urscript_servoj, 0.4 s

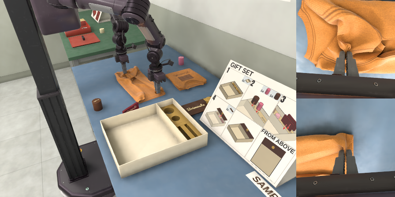R joints 76 38 -123 85 -47 -8 -48, 439 -228 31, 0 1 -100, 10 -99 -1, 4. L joints 77 19 -127 98 -50 -18 -13, 347 78 44, 1 -1 -100, 0 -100 1, 3. Torso joints 903. Base. Camera 23 -1278 706, 27 80 -54, 92 -38 -9
servoj([1.3185, 0.6561, -2.1509, 1.4824, -0.8197, -0.1371, -0.8387]) # right
rq_move(247) # right
servoj([1.3428, 0.3288, -2.2214, 1.7093, -0.8644, -0.3154, -0.2292]) # left
rq_move(248) # left
set_torso([0.903])
set_base([0.000, 0.000, 0.0000])

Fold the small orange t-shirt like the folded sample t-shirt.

servoj([1.3176, 0.6559, -2.1533, 1.4854, -0.8164, -0.1461, -0.8400]) # right
rq_move(248) # right
servoj([1.3394, 0.3292, -2.2236, 1.7093, -0.8616, -0.3183, -0.2312]) # left
rq_move(254) # left
set_base([0.000, 0.000, -0.0002])
